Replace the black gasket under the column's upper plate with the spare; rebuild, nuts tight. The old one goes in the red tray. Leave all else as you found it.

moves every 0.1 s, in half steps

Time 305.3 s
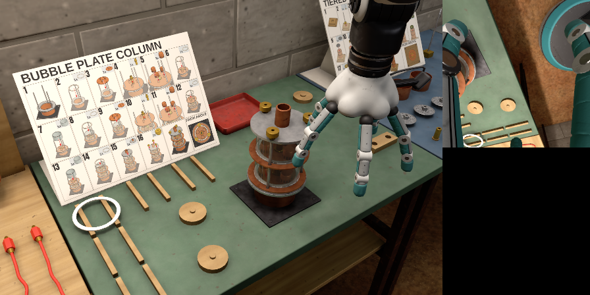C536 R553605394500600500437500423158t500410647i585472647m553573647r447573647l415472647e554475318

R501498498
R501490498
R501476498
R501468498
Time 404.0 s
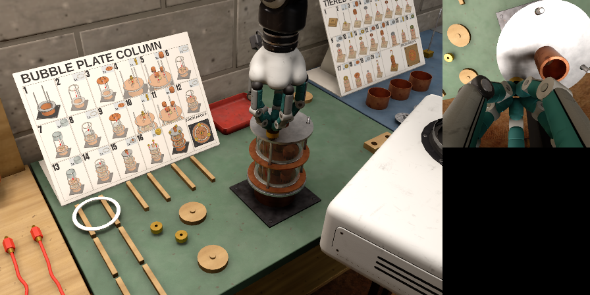C536 R524609423500600500582500443008t500488646i511496645m507510646r493509646l488496645e567467377

hold
hold
hold
R503514499
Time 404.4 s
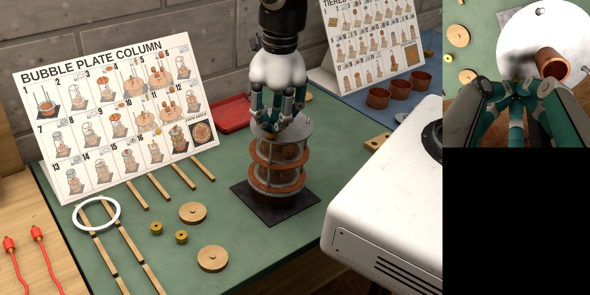C536 R524610423500600500582500443011t500487647i512496646m508511647r492511647l487496647e567467378

R503528499502492501500
R503524499500456500500
R502524501500416500500
R502522501500398500500
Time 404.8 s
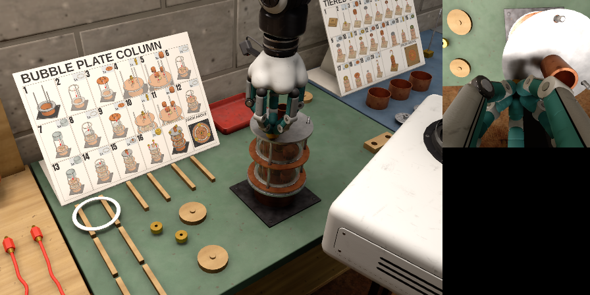C536 R524611423500600501596500472010t500487647i513496646m507510646r492510646l488496646e566467379

R502522501500394500500i500500501
R502522501498394499500l499501501
R502522501498394499500i499500501
R502522501500394500500
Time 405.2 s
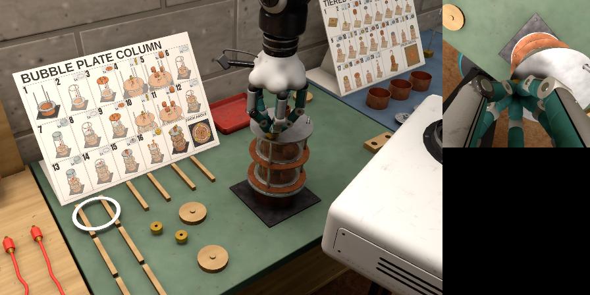C536 R524611423500600500587500549010t500487647i512496646m507510646r492510646l488496646e566467379

R502524501500394500500r501501501l499501501
R502524501500394500500m501501501
R502524501498394499500i500499501
R504524502498394499500
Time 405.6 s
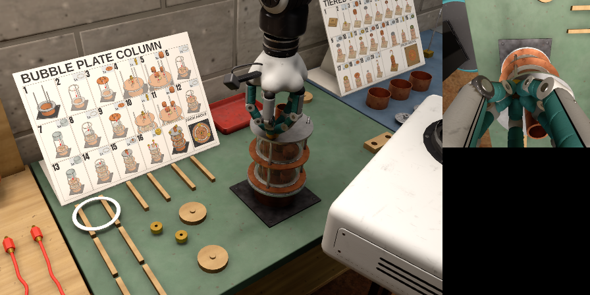C536 R524611423500600501527500596010t500487647i512496646m507510646r492510646l488496646e566467378

R504524502498394499500i501499501
R502522501500394500500m502502502l499502502
R502522501501394498500r502502502
R502522501501394498500
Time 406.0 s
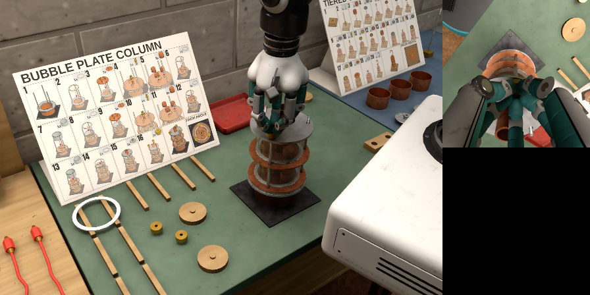C536 R524611423499600501459499591009t500487647i512496646m507510646r492510646l488495646e566467378

R502520501498394499500
R502520501498394499500i500500501r501503501l497502501
R502518501498394499500l497503501
R502518501499394497500m501503501r500504501l496503501
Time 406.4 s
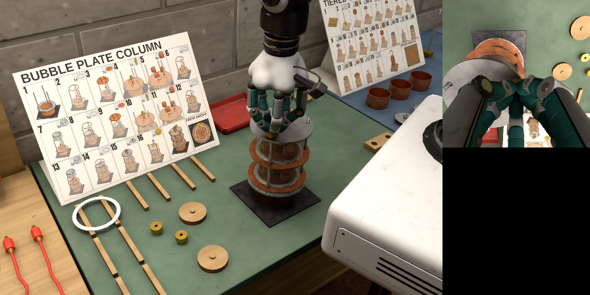C536 R524611423499600500403499525009t500487647i512496647m508510647r493509647l489495647e566467378

R502516501501394498500i500500501
R502516501500394500500
R501514503498394499500
R499512502500394500500l496502501
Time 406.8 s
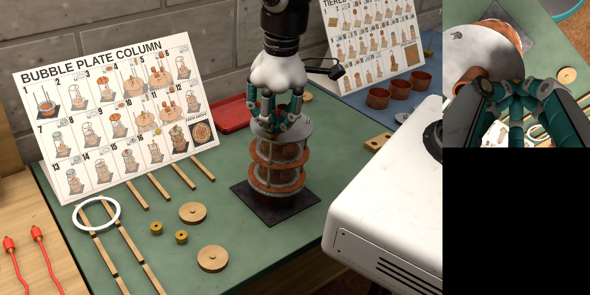C536 R524611423500600500414500449010t500487647i512497647m507510647r493510647l488496647e566467378

R500512500500394500500
R500512500500394500500
R500512500500394500500r500502500
R500512500500394500500r500502501
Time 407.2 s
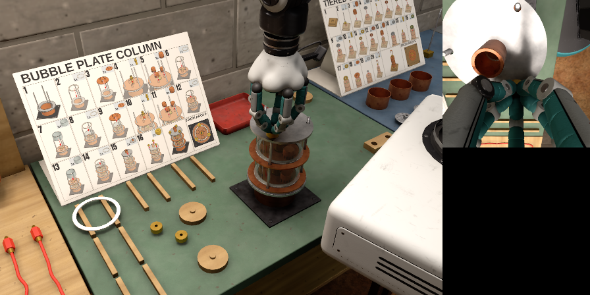C536 R524611423500600500467500406010t500487647i512497647m507511647r493510647l487497647e566467378

R500512500500394500500i500498501
R501512498500394500500r500500501l498500501
R501512498500420500500i501498501
R503512499500464500500
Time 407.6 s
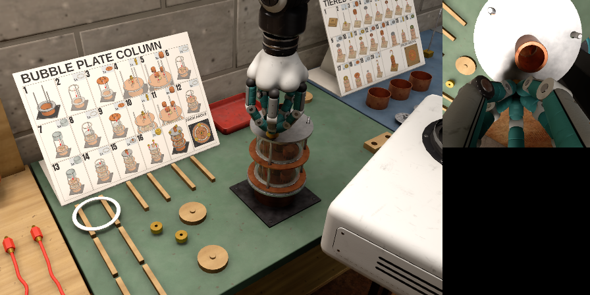C536 R524611423500600500546500411010t500487647i512497647m507511647r493510647l487497646e566467378

Ri501498501l498500502
Rr500501500
hold
R502506501i501497501l498499501
R503498499
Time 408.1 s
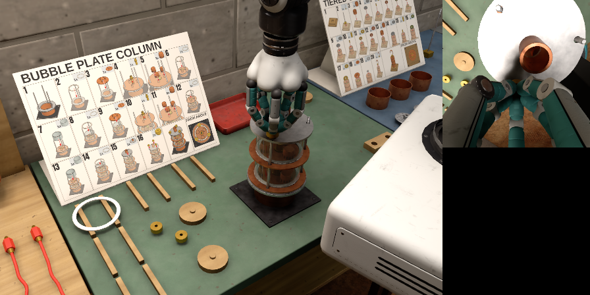C536 R524611423500600501549500413011t500487647i512497647m508511647r493511647l488497647e567467378

R503494499500526500500m501501501r500499500
R502494501500570500500i500499500m500500501r500499500
R502496501500596500500i500501499m499499499l501500499
R502498501500604500500i499501499m499498499
